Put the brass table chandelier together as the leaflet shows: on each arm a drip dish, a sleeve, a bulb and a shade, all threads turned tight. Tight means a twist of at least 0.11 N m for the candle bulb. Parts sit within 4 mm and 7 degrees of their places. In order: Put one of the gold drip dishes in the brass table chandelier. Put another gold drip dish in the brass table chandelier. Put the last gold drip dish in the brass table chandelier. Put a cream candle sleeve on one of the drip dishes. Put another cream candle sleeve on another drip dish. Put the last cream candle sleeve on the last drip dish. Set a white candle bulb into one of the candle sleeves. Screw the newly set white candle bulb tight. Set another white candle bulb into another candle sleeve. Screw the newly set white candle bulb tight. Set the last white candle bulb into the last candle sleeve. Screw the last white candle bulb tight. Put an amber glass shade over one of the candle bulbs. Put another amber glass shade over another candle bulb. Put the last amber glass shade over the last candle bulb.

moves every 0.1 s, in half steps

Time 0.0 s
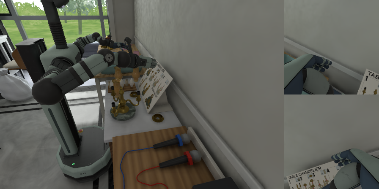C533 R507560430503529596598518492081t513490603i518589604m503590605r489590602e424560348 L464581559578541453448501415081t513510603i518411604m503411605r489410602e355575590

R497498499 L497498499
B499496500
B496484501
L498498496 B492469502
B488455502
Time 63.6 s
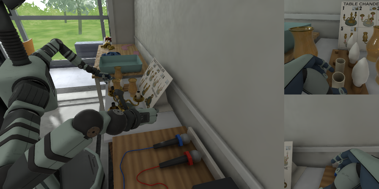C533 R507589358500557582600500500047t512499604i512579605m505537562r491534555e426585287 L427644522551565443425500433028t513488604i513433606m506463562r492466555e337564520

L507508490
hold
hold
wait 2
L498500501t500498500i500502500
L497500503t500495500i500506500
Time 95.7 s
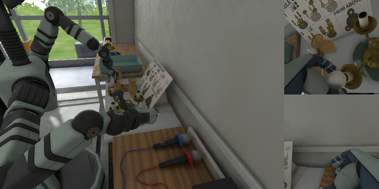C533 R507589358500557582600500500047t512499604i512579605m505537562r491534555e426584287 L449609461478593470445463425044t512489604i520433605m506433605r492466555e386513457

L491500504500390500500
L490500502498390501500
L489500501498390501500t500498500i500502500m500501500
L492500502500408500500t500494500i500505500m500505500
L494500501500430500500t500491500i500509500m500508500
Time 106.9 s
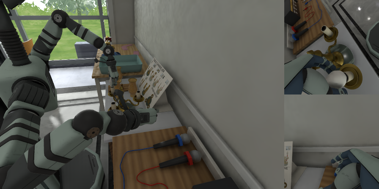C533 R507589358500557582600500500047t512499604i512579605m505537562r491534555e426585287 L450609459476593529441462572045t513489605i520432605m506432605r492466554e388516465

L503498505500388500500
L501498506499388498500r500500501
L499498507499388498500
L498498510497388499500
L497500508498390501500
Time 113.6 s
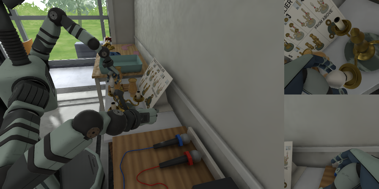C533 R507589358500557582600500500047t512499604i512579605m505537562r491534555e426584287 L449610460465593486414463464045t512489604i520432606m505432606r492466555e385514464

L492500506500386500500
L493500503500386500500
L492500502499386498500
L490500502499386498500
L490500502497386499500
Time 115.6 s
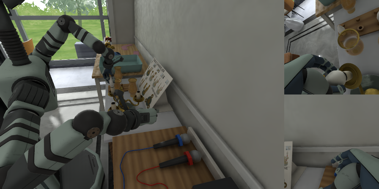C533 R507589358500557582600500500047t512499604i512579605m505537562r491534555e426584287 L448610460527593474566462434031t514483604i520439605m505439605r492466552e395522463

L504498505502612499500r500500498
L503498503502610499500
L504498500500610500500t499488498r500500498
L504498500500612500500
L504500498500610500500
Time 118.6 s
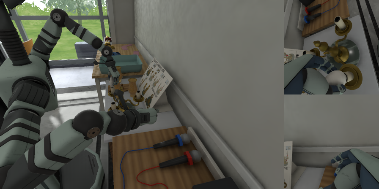C533 R507589358500557582600500500047t512499604i512579605m505537562r491534555e426585287 L449610459471593523426464556030t514482604i519440605m505440606r492464547e386515466

hold
Lt497478493i500512497
L498498501500502500500
L497498499500506500500
L497498499501508502500
L497498499501508502500
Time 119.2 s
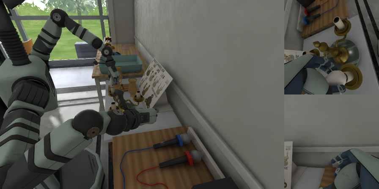C533 R507589358500557582600500500047t512499604i512579605m505537562r491534555e426585287 L449610459472593523427464558030t514482604i521440605m505440606r492464547e386515466

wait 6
L496496500t497485496i499507498m500508497
Lt499496500i500502500m500502500
Lt500501500i500499500m500499500
L497494499
L497478499t500501500i500499500m500499500
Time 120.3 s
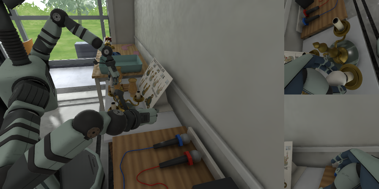C533 R507589358500557582600500500047t512499604i512579605m505537562r491534555e426584287 L449610459472593524428463559034t514485605i521439605m505438606r492464547e386515466

L497458499500502500500i500499500
L496444502t500503500i500496500m500497500
L496438502t500505500i499494500m500494499r500501503
L499428503t499504500r500502505
L498424501r500502506
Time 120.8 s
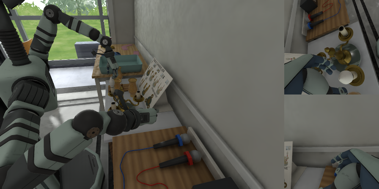C533 R507589358500557582600500500047t512499604i512579605m505537562r491534555e426584287 L449596459473593524429464560042t513488605i521434605m505434605r492465549e380511464

L496432502r500501505
L496450502r500501504
L498472501
hold
hold
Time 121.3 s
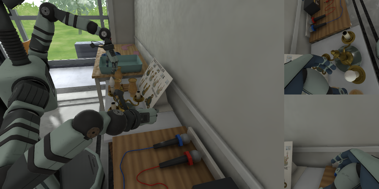C533 R507589358500557582600500500047t512499604i512579605m505537562r491534555e426584287 L450585459472593524429463560044t513489605i520433605m505432605r492467555e376509463

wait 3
L496500502
hold
L496500502
hold
hold
B500500499
B502496490
B506490474
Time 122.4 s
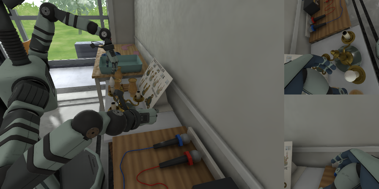C533 R507589356501557582600500499047t512499604i512579605m505537562r491534555e426584286 L450585459473593524429464560044t513489605i520433605m505432605r492467555e378509463

B510482456
B512477443
B513474435
B514473434
B513476440
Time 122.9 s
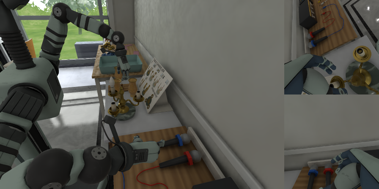C533 R508589318517557581598500479047t512499604i512579605m505537562r491534555e414585267 L473585430478593529443463573044t513489605i520433605m505432605r492467555e402509449

B510481452
B506488468
hold
hold
hold
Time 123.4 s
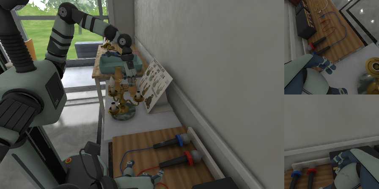C533 R505589301525557579595500470047t512499604i512579605m505537562r491534555e406585258 L481585415481593531450463578044t513489605i520433605m505432605r492467555e412509442

hold
hold
hold
hold
hold
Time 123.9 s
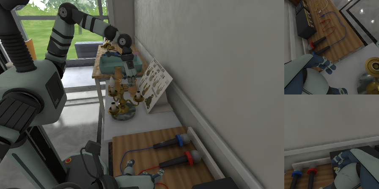C533 R505589301525557579595500470047t512499604i512579605m505537562r491534555e406584258 L481585415481593531450463578044t513489605i520433605m505432605r492467555e413509441

hold
hold
L498500505
L497510528500494500500t500503500i499497500m500497500
L497520556499484498500
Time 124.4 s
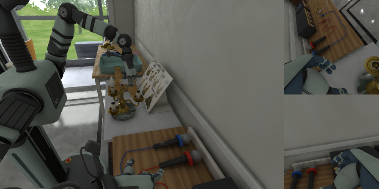C533 R505589301525557579595500470047t512499604i512579605m505537562r491534555e406584258 L481586417480593531449463578045t513489605i520432605m505432605r492467555e413509442

L499530589497474499500
L499534608497468499500
L499534622497460497500
L499528626498456496500
L497520627498452496500
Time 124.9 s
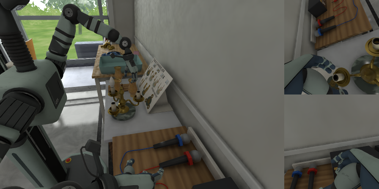C533 R505589301525557579595500470047t512499604i512579605m505537562r491534555e407584258 L481594441475594523429466562050t513492605i519430605m505429605r492467555e410510454

L498518629498450496500
L498516629498448496500
L498516629498446496500
L499522626498446496500
L498530624500446496500
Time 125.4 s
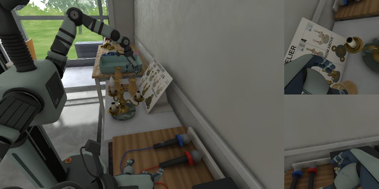C533 R505589301525557579595500470047t512499604i512579605m505537562r491534555e406584258 L481599477470595506407469520050t513492605i519430605m505429605r492467555e408514467

L497544623500448496500
L497552618500450496500
L496564612500452496500
L497570603502456495500
L497572589502464495500
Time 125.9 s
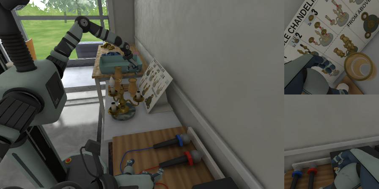C533 R505589301525557579595500470047t512499604i512579605m505537562r491534555e406585258 L480612504473596494406472480050t513492605i519430605m505429605r492467555e412526480

L497566574501470497500
L496554554501478497500
L497538537501486497500
L498518519
L498506505
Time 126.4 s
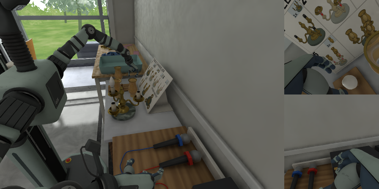C533 R505589301525557579595500470047t512499604i512579605m505537562r491534555e406585258 L480627519477597489412474461050t513492605i519430605m505429605r492467555e416535486

hold
hold
hold
hold
L499498498
hold
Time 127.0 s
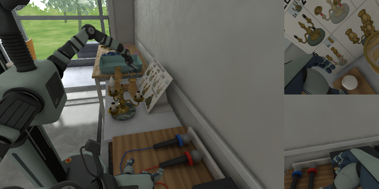C533 R505589301525557579595500470047t512499604i512579605m505537562r491534555e406585258 L480627519477597490412474461050t513492605i519430605m505429605r492467555e416536486

hold
hold
L491512500
L484526499
L483538501
L487544501
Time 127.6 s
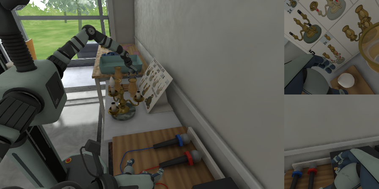C533 R505589301525557579595500470047t512499604i512579605m505537562r491534555e406585258 L478631519477597490412474461050t513492605i519430605m505429605r492467555e416537487

L494548501
L497548499
L498540501
L498528501
L497512499
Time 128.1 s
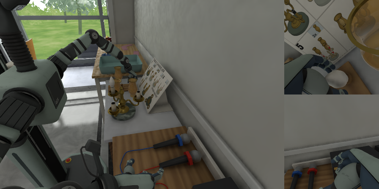C533 R505589301525557579595500470047t512499604i512579605m505537562r491534555e406585258 L478642519476597490412474461050t513492605i519430605m505429605r492467555e418543489

L497504499
hold
hold
L500498500t500498500i500502500m500502500
Lt500495500i500505500m500505500
L500498500t500491500i500509500m500508500
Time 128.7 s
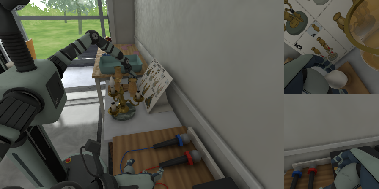C533 R505589301525557579595500470047t512499604i512579605m505537562r491534555e406585258 L478643519477597490411474461047t513490605i519432605m505431605r492467555e419544489

Lt500489500i500511500m500510500
Lt500489500i500511500m500511500
Lt500489500i500511500m500512500
Lt500498499i500501499m500500499
Lt501492498i500502499m500500499r500499499
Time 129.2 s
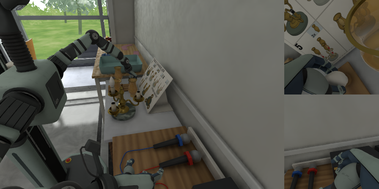C533 R505589301525557579595500470047t512499604i512579605m505537562r491534555e406585258 L478643519477597490411475461030t512484606i520442606m505442606r492467555e419544489

Lt502486496i499503498m500501498r500500497
Li499505499
Lt501487497i499509498m500507498r500500498
L498496501r500500498
L498480501r500500498e492492502
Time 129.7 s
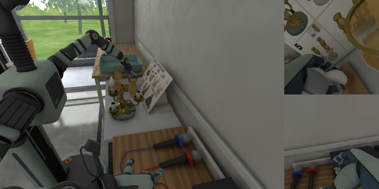C533 R505589301525557579595500470047t512499604i512579605m505537562r491534555e406585258 L478643519477597490412474461029t513481604i520440605m505440605r492466552e419544489

L499458498r500500498
L506442495
L520432486r500500498
L541424474
L561420461
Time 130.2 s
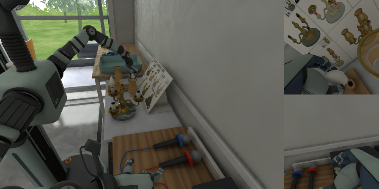C533 R505589301525557579595500470047t512499604i512579605m505537562r491534555e406585258 L483628516477597490411475461029t513481604i520440605m505440605r492466549e417536485

L568426447r500499499
L563436431
L555446413500508500500
L546454395500516500500
L531464386500524500500r500499499
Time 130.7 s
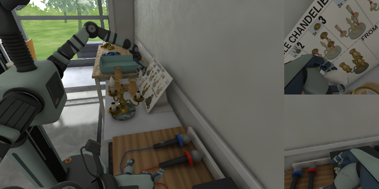C533 R505589301525557579595500470047t512499604i512579605m505537562r491534555e406585258 L499612496476597491410474466029t513481604i520440605m505440605r492465548e424530472

L520468381500530500500
L503468377498534501500
L487466381498534501500
L471466394500530500500
L463468411500524500500
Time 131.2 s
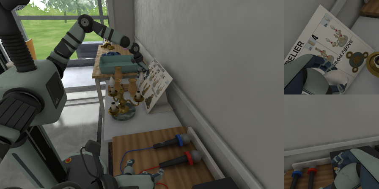C533 R505589301525557579595500470047t512499604i512579605m505537562r491534555e406585258 L499604466474597498404474492029t513481604i520440605m505440605r492464547e422520460

L466474436498516501500
L474482457498510501500
L485492481
L493498494
hold
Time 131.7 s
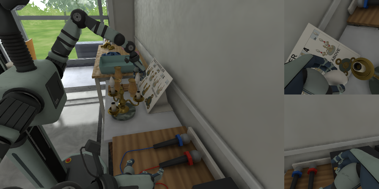C533 R505589301525557579595500470047t512499604i512579605m505537562r491534555e406584258 L494600456474596500404474500029t513481604i520440605m505440605r492464547e417515457

hold
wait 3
L497498503
hold
hold
hold
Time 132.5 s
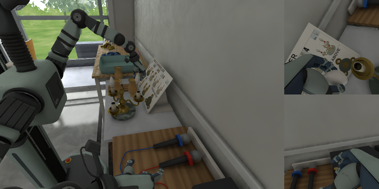C533 R505589301525557579595500470047t512499604i512579605m505537562r491534555e406585258 L494600456474596500404474500029t513481604i520440605m505440605r492464547e417515457

L500502476500500496500e504502498
L502506453500500491500
L504514446499500489500
L502518457500500491500
L500522476499500494500
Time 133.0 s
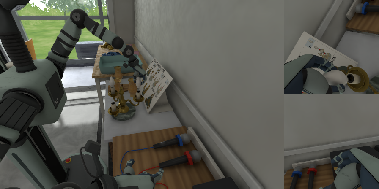C533 R505589301525557579595500470047t512499604i512579605m505537562r491534555e406585258 L495604445480598500402480500029t513481604i520440605m505440605r492464547e418515455

L499520494
L498518501
L497514503
L496508502
hold
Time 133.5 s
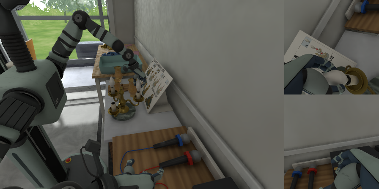C533 R505589301525557579595500470047t512499604i512579605m505537562r491534555e406585258 L495607445481598500402481500029t513481604i520440605m505440605r492464547e420517455

hold
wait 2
L498504501
L498508501
L496510502
L497508503
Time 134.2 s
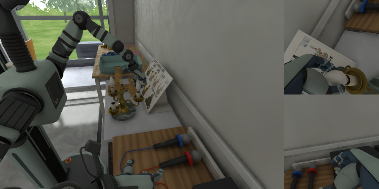C533 R505589301525557579595500470047t512499604i512579605m505537562r491534555e406585258 L495609445481598500402481500029t513482604i520441605m505441605r492464547e421517455

L497498503
hold
hold
hold
hold
hold
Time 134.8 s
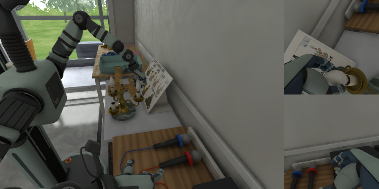C533 R505589301525557579595500470047t512499604i512579605m505537562r491534555e406584258 L495608445481598500402481500029t513482604i520441605m505441605r492464547e420517455

L496500502500518500500
L497500499500538500500
L497500499500562500500
L496500500500578500500
L496500500500594500500
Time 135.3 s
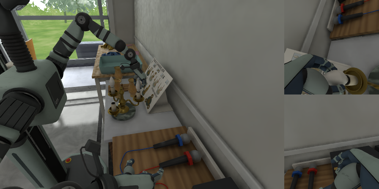C533 R505589301525557579595500470047t512499604i512579605m505537562r491534555e406585258 L495608445483598509413481546029t513482604i520440605m505441605r492464547e421519459

L494500501500604500500
L494502501500608500500
L494502501500610500500
L493500503500608500500
L493502503500608500500
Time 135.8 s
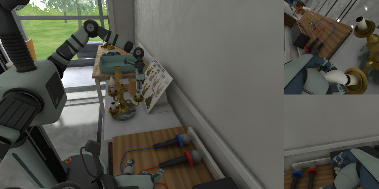C533 R505589301525557579595500470047t512499604i512579605m505537562r491534555e406585258 L495608445498598519489481598029t513481604i520440605m505440605r492464547e429528461

L494502505500608500500
L494502505500608500500
L494502505502608499500
L494502507502608499500
L496502506503608501500
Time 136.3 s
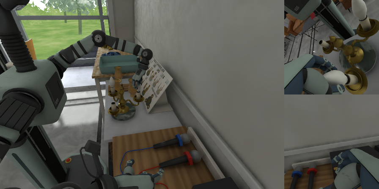C533 R505589301525557579595500470047t512499604i512579605m505537562r491534555e406585258 L495609445515598512575481563029t512481604i520440605m505440605r492464547e439539456

L497502508503608501500t502489498i498509498r500499499
L497502508500608500500e523526459
L497502508500608500500
L498502505502600499500
L500502504502590499500
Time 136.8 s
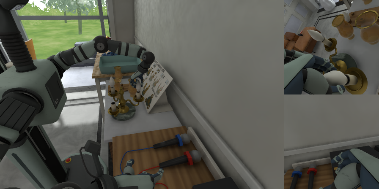C533 R505589301525557579595500470047t512499604i512579605m505537562r491534555e406584258 L495609445518598496595481476029t512482604i519441605m505441605r492463546e444545446

L500502504500570500500
L500502504500550500500e504506472
L499502503500528500500
Lt503487497
L499502503
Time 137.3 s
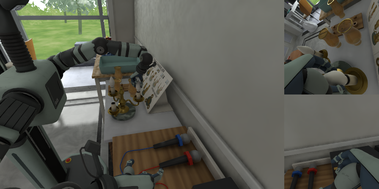C533 R505589301525557579595500470047t512499604i512579605m505536562r491534555e407584258 L495609445515598490583482447029t512482604i519441605m505441605r492463546e445545440

hold
Lt502490499i500506499m501504499
L498502501501498497500t501497500i500502500m500501500
L496500502t500501500i500499500m500499500
hold
L498502501499492498500i500499500m500499500
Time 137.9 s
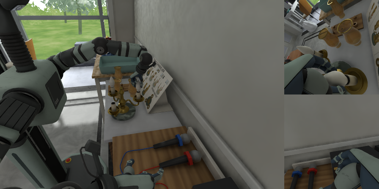C533 R505589301525557579595500470047t512499604i512579605m505537562r491534555e407584258 L495609445516598490583481447032t512484605i519440605m505440605r492463546e445545439

L496502500497472495500t501500500i500499500m500499500
L495500498496444491500t500503500i500497500m500497500
L494498496496414486500t501506500i500492500m500493500r500501503
L494498496496394482500i500492500m500493500r500502505
L494498496500384480500t500503500i501496500m500496500r500502506
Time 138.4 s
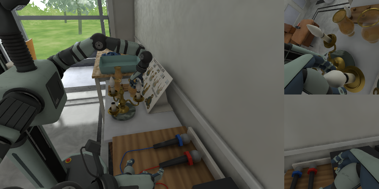C533 R505589301525557579595500470047t512499604i512579605m505537562r491534555e406585258 L495609445528596501596472501043t513488605i519433605m505433605r492465549e442540443

L496500495502382481500r500502505
L499500494503382488500r500501504
L502498495503382492500r500500503
L504498498501382497500r500500502
L504498500499382498500
